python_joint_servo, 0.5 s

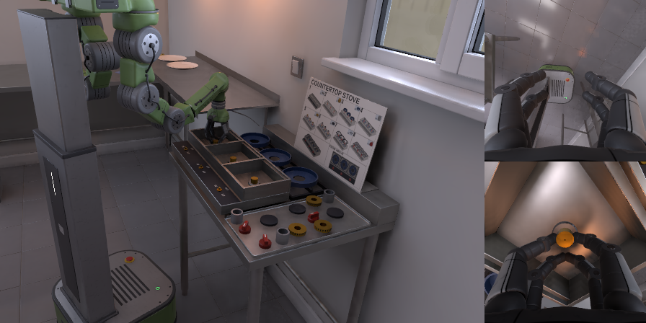R joints -12 -4 42 74 122 145 16, 487 -112 66, -1 0 -100, -46 89 1, 19, tips 18 -17 145, 18 17 146, -18 5 145, -18 -5 145. L joints 88 -60 85 86 123 143 -141, 90 454 121, 0 0 -100, 100 6 0, 60, tips 18 38 147, 18 -38 146, -18 -38 146, -18 38 146. Torso joints 754. Base. Camera -552 -1326 728, 63 64 -43, 73 -68 5
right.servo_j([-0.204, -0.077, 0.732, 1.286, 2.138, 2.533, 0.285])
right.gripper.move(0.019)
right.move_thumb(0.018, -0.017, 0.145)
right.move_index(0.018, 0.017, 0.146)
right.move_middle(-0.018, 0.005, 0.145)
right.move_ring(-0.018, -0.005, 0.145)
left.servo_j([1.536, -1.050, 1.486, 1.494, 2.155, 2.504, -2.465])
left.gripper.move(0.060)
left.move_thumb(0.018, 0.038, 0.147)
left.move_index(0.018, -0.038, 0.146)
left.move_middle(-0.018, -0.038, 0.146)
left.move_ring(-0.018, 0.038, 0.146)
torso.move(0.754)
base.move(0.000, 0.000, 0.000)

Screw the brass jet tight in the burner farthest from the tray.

right.servo_j([-0.197, -0.062, 0.704, 1.307, 2.125, 2.550, 0.430])
right.gripper.move(0.004)
right.move_thumb(0.019, 0.011, 0.130)
right.move_index(0.018, -0.024, 0.119)
right.move_middle(-0.018, -0.032, 0.116)
right.move_ring(-0.018, 0.032, 0.116)
left.move_index(0.018, -0.039, 0.147)
left.move_middle(-0.018, -0.039, 0.147)
left.move_ring(-0.018, 0.039, 0.147)
